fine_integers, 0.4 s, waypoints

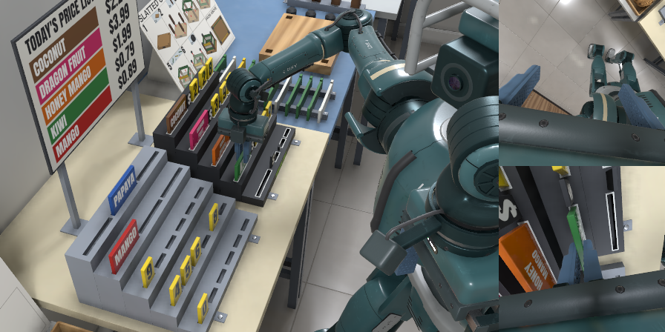R 292 -449 95, 0 0 -100, -86 51 0, 7. L 268 318 543, 0 0 -100, 0 -100 0, 110. Base. Camera 516 598 1025, -17 -73 -67, -98 21 1
29169,-44883,9502,15506,-27306,77,684,26830,31842,54306,31412,1,23,11000,0,0,0

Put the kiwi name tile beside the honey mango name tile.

29163,-44888,9815,15586,-27310,56,2784,26850,31822,54305,31411,-5,21,11000,-10,-3,1
